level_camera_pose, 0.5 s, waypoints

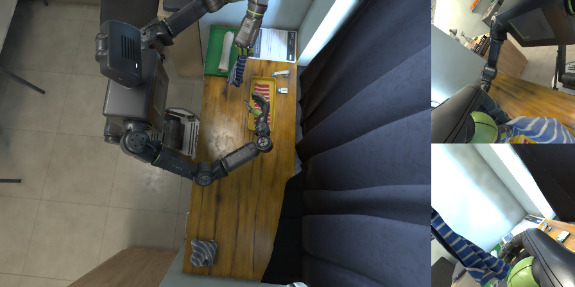R 155 917 391, -65 20 74, 75 0 66, 32, tips 15 23 124, 21 71 125, 4 71 125, -13 71 122, -27 73 109. L 102 751 517, 12 99 -8, 56 -1 83, 0, tips 15 -39 125, 20 -50 125, 4 -48 126, -12 -47 122, -28 -49 109. Base. Camera 1922, 0 98 20, 100 0 0
R539729348435520574575500566032t500500500i500500500m500500500r500500500l500500500 L525688379512599492556499583000t500500500i500500500m500500500r500500500l500500500 B500500500

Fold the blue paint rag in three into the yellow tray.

R534726352434525571573501568031t500501500i500499500m500499500r500499500l500499500 Lt503475490i499514494m501506497
